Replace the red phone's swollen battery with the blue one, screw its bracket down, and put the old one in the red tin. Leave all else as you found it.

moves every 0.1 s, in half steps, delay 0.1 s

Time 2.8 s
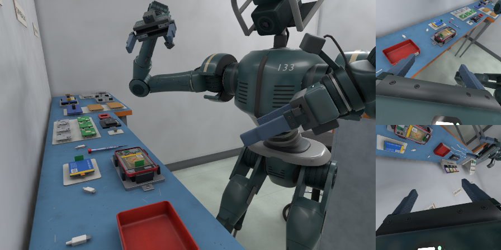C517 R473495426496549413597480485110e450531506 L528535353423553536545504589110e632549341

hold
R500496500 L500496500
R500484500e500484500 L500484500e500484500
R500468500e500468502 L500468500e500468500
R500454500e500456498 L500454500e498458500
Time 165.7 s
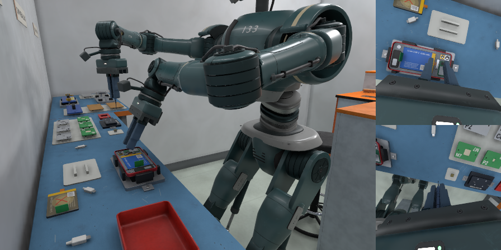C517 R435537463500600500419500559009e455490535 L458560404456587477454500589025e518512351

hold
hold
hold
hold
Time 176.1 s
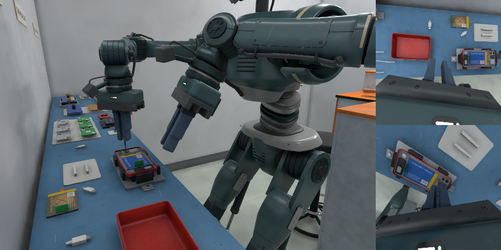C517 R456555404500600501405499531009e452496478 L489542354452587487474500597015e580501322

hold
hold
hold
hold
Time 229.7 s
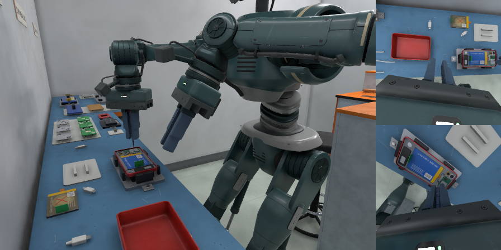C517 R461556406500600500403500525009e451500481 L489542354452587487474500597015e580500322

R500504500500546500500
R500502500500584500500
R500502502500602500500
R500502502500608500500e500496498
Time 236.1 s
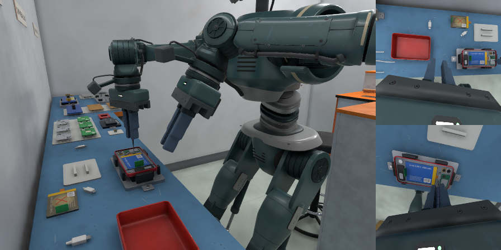C517 R461555406500600500422500562009e451501481 L489542354452587487474500597015e580500322

R500508500500508500500
R500504500500546500500
R500502500500584500500
R500502500500604500500
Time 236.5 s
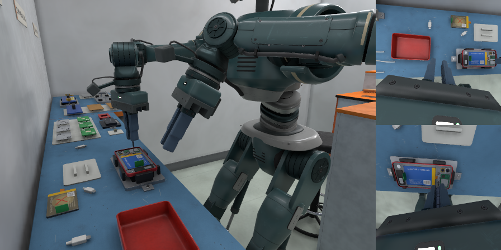C517 R461556406500600500437500578009e451501481 L490542354451587487474500597015e580500322

R500502500500606500500e500496498
R500502500500608502500
R500502500500608502500
R500502500500606500500
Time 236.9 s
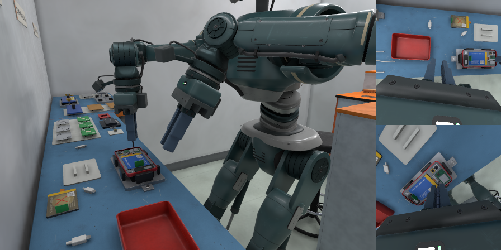C517 R461556406500600500511500599009e451501481 L490542354451587487474500597015e580500322

R500502500500606500500
R500502500500608500500
R500502500500608500500
R500502500500606500500
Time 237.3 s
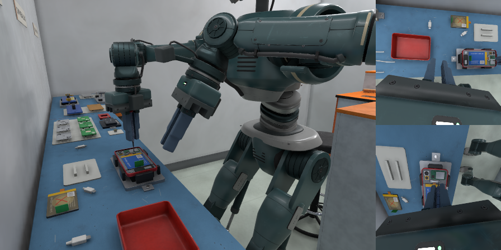C517 R461556406500600500579500562009e451501481 L490542354451587487474500597015e580500322

R500502500500606500500
R502502500502606500500
R502502500502608500500
R500502500500606500500
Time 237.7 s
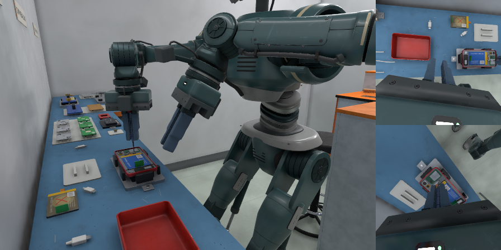C517 R461556406500600500597500477009e451502481 L489542354452587487474500597015e580500322

R500502500500606502500
R500502500500608502500
R500502500502608500500
R500502500500606500500
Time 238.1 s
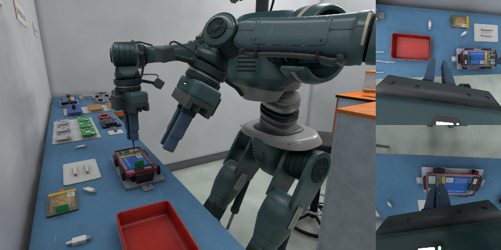C517 R461556406500600500560500420009e451503481 L490542354451587487474500597015e580500322

R500502500500606500500
R500502500500606500500
R500502500502606500500
R500502500502608500500
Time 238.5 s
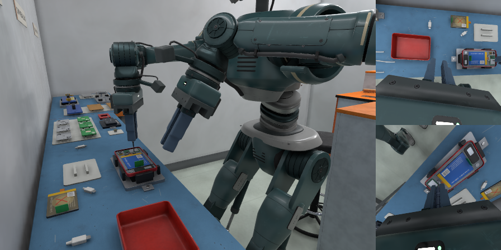C517 R461556406500600499485499401009e451504481 L489542354451587487474500597015e580500322

R500502500500608500500e500496498
R500502500500606500500
R500502500500598500500
R500498500500562500500
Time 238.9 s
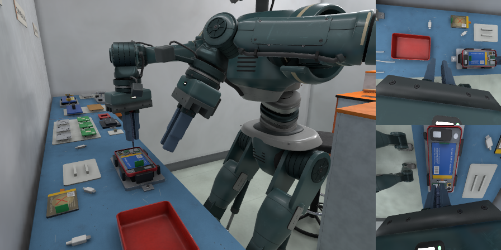C517 R461556406500600500419500441009e451503481 L489542354451587487474500597015e580500322

R502492500500524500500
R500492500
R500494500
hold
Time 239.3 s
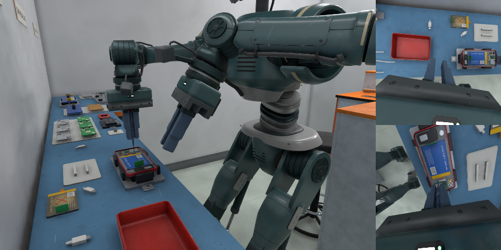C517 R461555406500600500410500457009e451503481 L489542354452587487474500597015e580500322

hold
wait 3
R500500500500456500500
R500500500500410500500
R500500500500394500500
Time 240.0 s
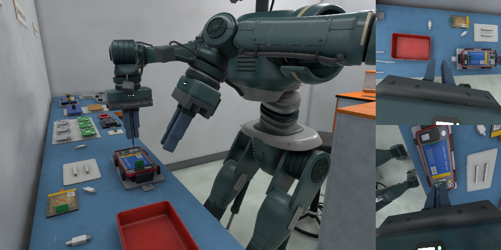C517 R461555406500600500416500446009e451503481 L489542354452587487474500597015e580500322

R500500500500394498500
R500500500500394498500
R500500500500394500500
R500500500498392500500
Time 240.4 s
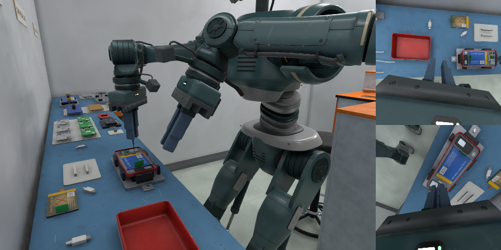C517 R461555406501600500479500402009e451502481 L489542354452587487474500597015e580500322

R500500500498392500500
R500500500500394500500
R500498500500392500500
R500498500500392498500
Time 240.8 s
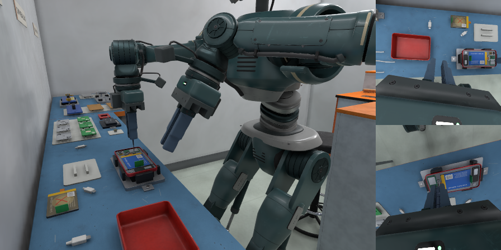C517 R461555406500600500555500417009e451502481 L489542354452587487474500597015e580500322

R500500502500392498500
R500500500500394500500
R500500500498394500500
R500500500498392500500
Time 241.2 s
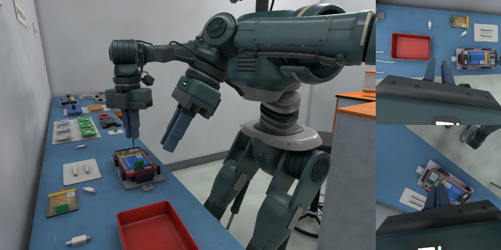C517 R461555406500600500598500482009e451502481 L489542354452587487474500597015e580500322

R500500500500392500500
R500500500500394500500
R500500500500394498500
R500500500500392498500
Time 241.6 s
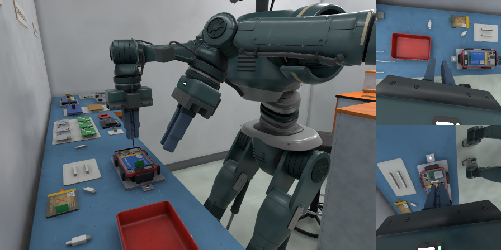C517 R461555406500600500582501557009e451501481 L489542354452587487474500597015e580500322

R500500500500392500500
R500500500500394500500
R500500500500394500500
R500500500500392498500
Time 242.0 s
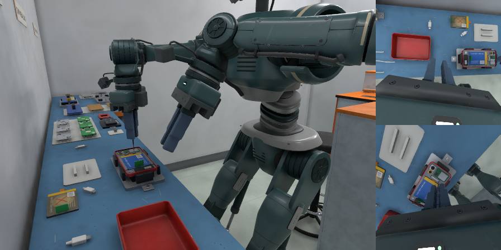C517 R461555406500600500516500599009e451501481 L489542354452587487474500597015e580500322

R500500500500392498500
R500500500500394500500
R500500500498394500500
R500500500500392500500
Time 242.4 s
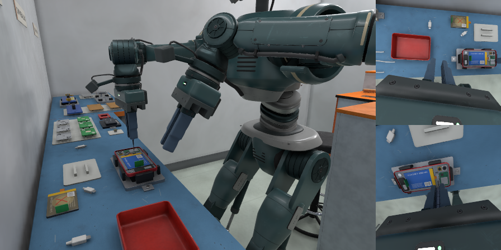C517 R461555406500600500441500580009e451501481 L489542354452587487474500597015e580500322

R500500500500400500500
R500504500500436500500
R500506500
R500508500
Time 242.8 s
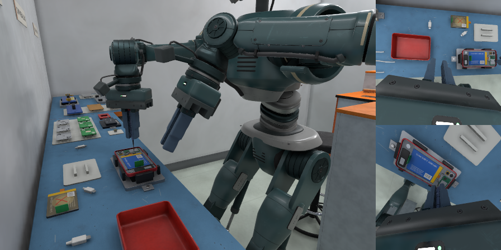C517 R461555406500600500404500526009e451501481 L489542354452587487474500597015e580500322

R500508500500508500500
R500506500500546500500
R500504500500586500500
R500504500500606500500
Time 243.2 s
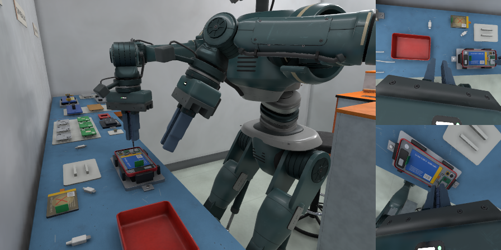C517 R461556406500600500407500538009e451501481 L490542354451586487474500597015e580500322

R500504500500610500500
R500504500500610500500
R500504500500610500500
R500504500500612500500
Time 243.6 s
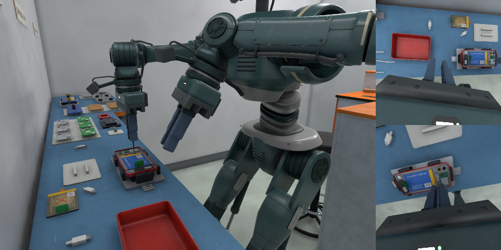C517 R461556406500600500471500596009e451502481 L490542354451587487474500597015e580500322

R500504500500612500500
R500504500500610500500
R500504500502610500500e500496500
R500504500502612500500
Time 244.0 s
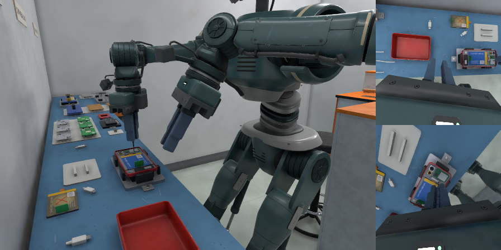C517 R461556406500600499541500591009e451503481 L490542354451587487474500597015e580500322

R500504502500612500500
R500504502500610500500
R500504502502610500500
R500504500502612500500
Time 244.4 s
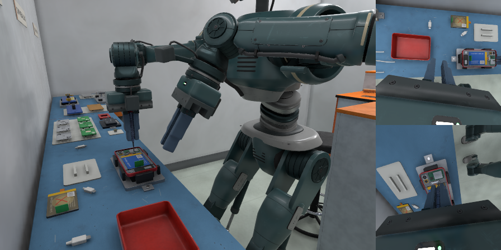C517 R461556406500600499594500533009e451502481 L490542354452587487474500597015e580500322

R500504500502612500500
R500504500502610500500
R500504502502604502500
R500504502500566502500
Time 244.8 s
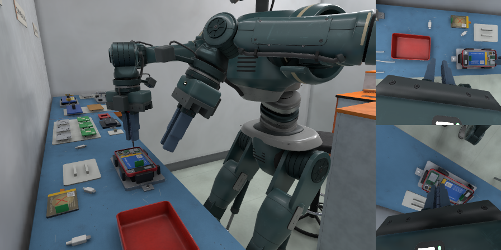C517 R461556406501600500589499454009e451503481 L490542354451587487474500597015e580500322

R500504502500526500500
R500504500
hold
hold
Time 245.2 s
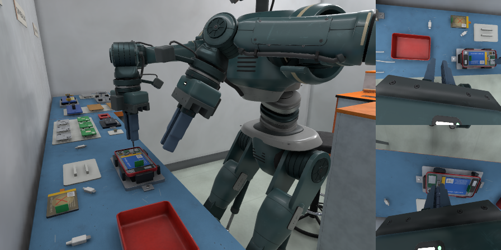C517 R461556406500600500572500430009e451503481 L490542354451587487474500597015e580500322

R500494500 L492496510502508504510
R500482502500500500500 L485490524504520508500
R500462502496496502500 L475482543508536516500
R498448504490488502500 L468474559513548522500
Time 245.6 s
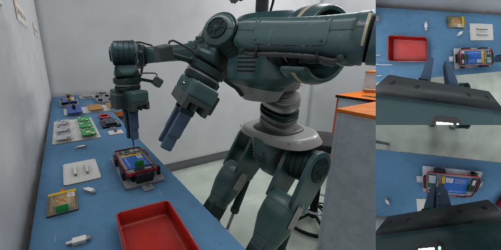C517 R461555406500600500572500431009e451502481 L488541356448585492481497598025e580500322

R496444508476472505500 L464470567513554526500
R496448512462456507500 L464470569513556528500
R496448516452444509500 L466468569515556526500
R499446518448440511500 L466468567515556526500
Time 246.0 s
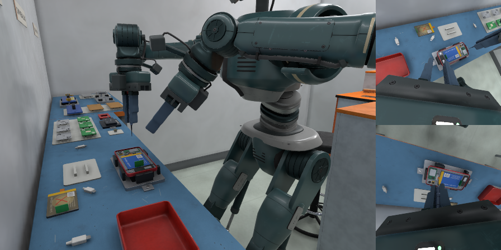C517 R461543408498598482584492447009e448499491 L480536370437574522520489597025e580501322

R501446520446438511500 L468468569515556528500
R501446520446436509500 L470468567513556528500
R503446522446438509500 L470468567513556526500
R503446522448442511500 L472470567515556526500
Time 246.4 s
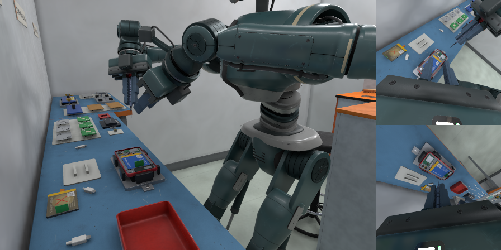C517 R461531412507584446599488495009e449504514 L473529385440558555560487579025e573505322

R502456518460454509500 L474470567515556526500
R502472510474468507500 L476470565513554526488
R502488504486482504500 L480478557511544522500
L483490548506530516500
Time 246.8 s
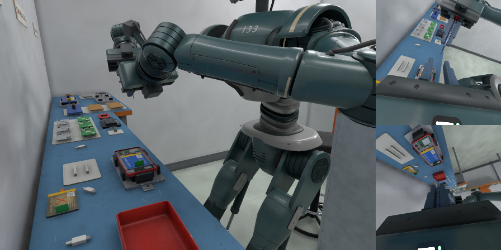C517 R461522416524566429595499531009e452510526 L467522399460542582589495546022e557514326

L487502540504516508500
L489508534
R500500500 L491514530
L491514530
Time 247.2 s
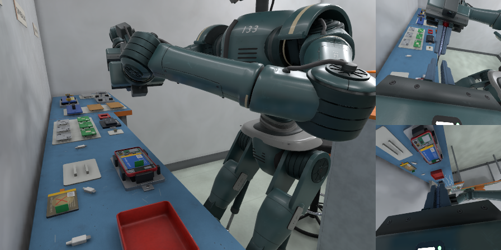C517 R462522416525565428594500533009e453511527 L464522408470536588595500532013e548518330

L493510524
L494506514
hold
L500500502500500500486
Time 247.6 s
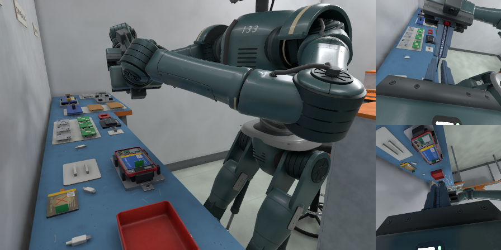C517 R461521416525565428594500533009e453511527 L462524413470536588594500533013e545519332

hold
L500500500
hold
hold
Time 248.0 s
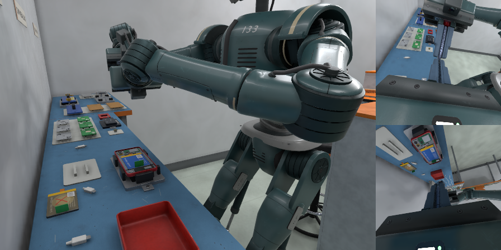C517 R462521416525565428594500533009e453511527 L462524413470536588594500533002e545519332

hold
R500500500500500500523
hold
hold
hold
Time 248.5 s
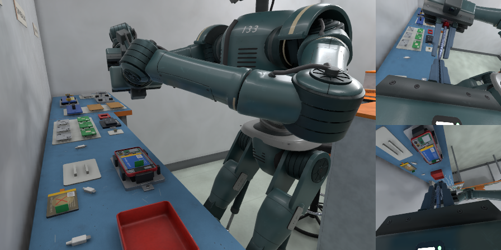C517 R462521416525565428594500533023e453511527 L462524413470536588594500533002e545519332

hold
hold
R500496502 L500504500
R498488506 L500512500
R496474510 L500524500500498500500
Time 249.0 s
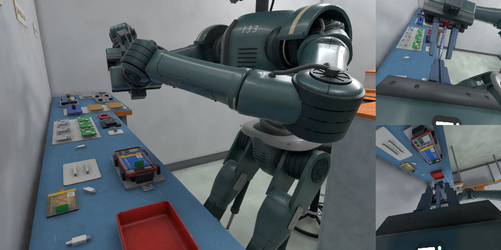C517 R462521416525565428594500533032e453511527 L462524413470536588595500533002e545519332

R494460516 L500536502
R493452524 L492542508496486494500e506496496
R493452528500502498500 L480542517492466484500
R493464536500508498500 L477532523492456482500
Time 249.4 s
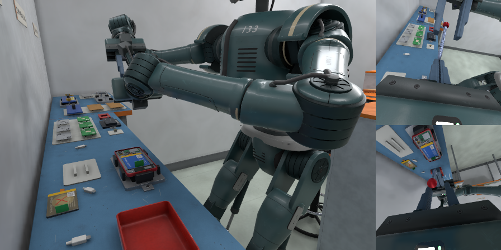C517 R460514420525565428594500533032e453508528 L462531414466538586593498537002e546521332

R493482544498514500500 L479524521494458482500e484436492
R495494548498516502500 L481520519494462484500e472430501
R495498550498518500500 L483520518494464482500e470450507
R496500556498520500500 L485520518494462482500e466486517
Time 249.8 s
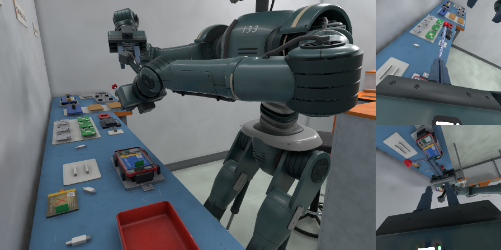C517 R459509429519564426597500525032e457505537 L457537419447548570577490564002e542508331

R496502562496522500500 L483520518494460482500e463508523
R496504568496524500500 L481522519494456482500e453516533
R492504580496528500500 L475526521491448478500
R493504594496534500500 L473530525489438474500
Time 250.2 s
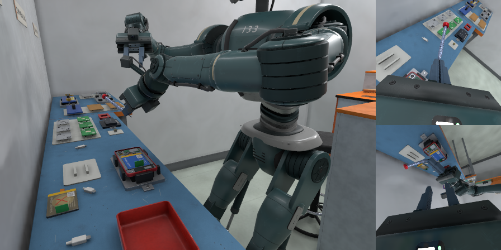C517 R458509442506562422600501508032e468503554 L453542423437559551553485583002e534508336

R493504604496536500500 L473532527487434472500
R493504606496536500500 L475532527487434472500e413496598
R491504604496536500500e654456558 L479532527489434472500
R491506600496536500500e647468536 L481534525489436474500
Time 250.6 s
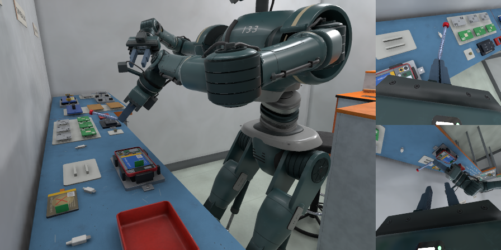C517 R456510463485559421598501482032e496493573 L447549428435574515507487599002e516510353

R494504578496528500500 L485536522489444476500
R495502552498518500500 L489538520491454480500
R497502526500508498500 L492544516494466486500
L496548510496478490500
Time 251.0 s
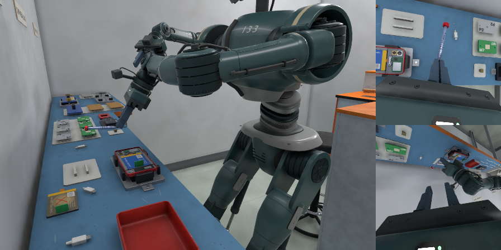C517 R455510480469557424593500462032e521489579 L444556434450585484464496593002e504511375

R500500502500500500500 L498552504498488496500
L500552500
L500542500
L500528500
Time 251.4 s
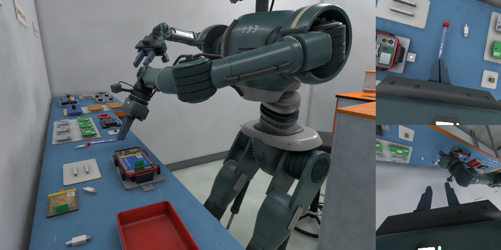C517 R455511482468557424592500461032e522489579 L443567435456586477453500588002e503516382

L500514500
hold
L500500500
hold
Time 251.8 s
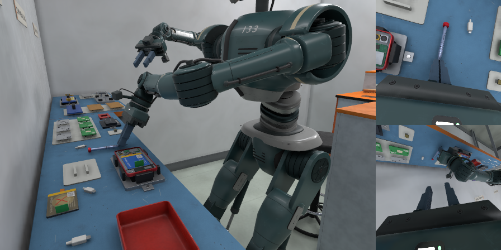C517 R455511482468557424592500461032e522489579 L443571435455586477454500589002e504518382

hold
L500502500
L500504500
L500506500
L500504500
L500504500
